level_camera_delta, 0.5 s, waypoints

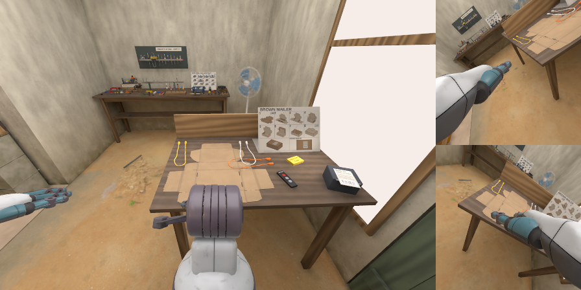R -26 449 282, 0 100 0, 0 0 100, 57, tips 99 97 110, 36 170 129, 6 179 136. L -503 425 236, 0 100 0, 0 0 -100, 34, tips 75 -127 92, 37 -173 125, 6 -189 126. Base. Head 0 31. Camera 1413, 0 52 85, 100 0 0

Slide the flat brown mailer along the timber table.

R507503510500496500477t474531482i502508491m500510490 L514505509501502500501t498499500i501495493m500500500 B500500500
